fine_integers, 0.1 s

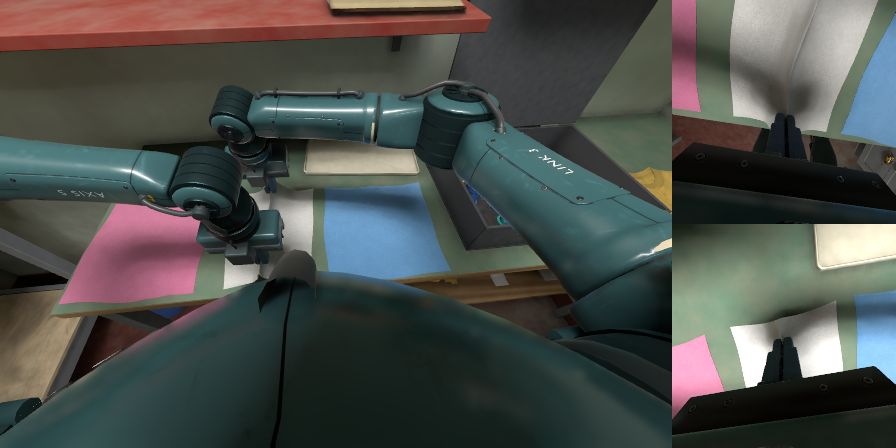R 501 83 60, 24 -2 -97, -7 -100 0, 2. L 323 97 64, 9 -1 -100, -8 -100 0, 2. Base. Head -8 55. Camera 101 -10 461, 57 -8 -82, -14 -99 0
50105,8300,5984,31037,-1015,3810,203,32316,9679,6383,31275,-1283,1370,212,0,0,0,-1413,9589

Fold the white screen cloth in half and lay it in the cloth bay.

49882,8287,6719,30988,-1073,4030,472,32029,9618,7016,31258,-1284,1508,514,-4,-1,0,-1429,9573
